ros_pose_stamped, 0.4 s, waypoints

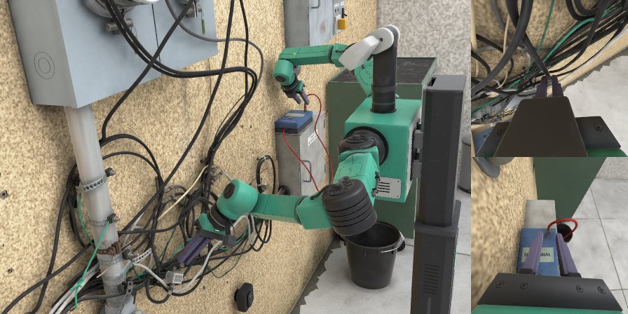R 471 -541 1022, -7 -72 -69, -99 10 0, 26. L 452 431 872, 62 25 -74, -38 -73 -57, 9. Camera -193 1306 1550, 44 -82 -36, -89 -45 -8
right_pose: {position: {x: 0.4714, y: -0.5409, z: 1.0217}, orientation: {x: 0.615, y: -0.684, z: 0.263, w: 0.291}}
right_gripper: {position: 0.0260}
left_pose: {position: {x: 0.4520, y: 0.4313, z: 0.8719}, orientation: {x: -0.889, y: 0.286, z: -0.273, w: 0.231}}
left_gripper: {position: 0.0091}

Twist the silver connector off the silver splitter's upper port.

right_pose: {position: {x: 0.4744, y: -0.5393, z: 1.0214}, orientation: {x: 0.614, y: -0.685, z: 0.263, w: 0.292}}
left_pose: {position: {x: 0.4554, y: 0.4341, z: 0.8729}, orientation: {x: -0.843, y: -0.067, z: -0.392, w: 0.363}}
left_gripper: {position: 0.0000}
